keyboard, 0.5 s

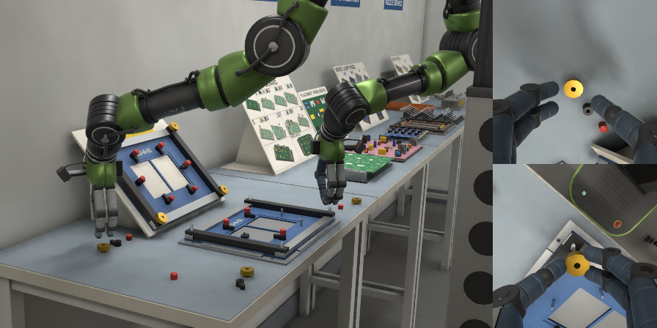R 198 407 1487, 0 100 0, 31 0 -95, 16, tips 0 -17 145, 12 17 147, -12 16 146. L -278 420 1268, 0 100 0, -40 0 92, 33, tips 0 26 145, 12 -25 147, -12 -24 146. Base. Camera 468, 1 22 98, 100 -3 0

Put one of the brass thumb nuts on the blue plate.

R> d4 f4 w3 x15 L> d1 f12 w1
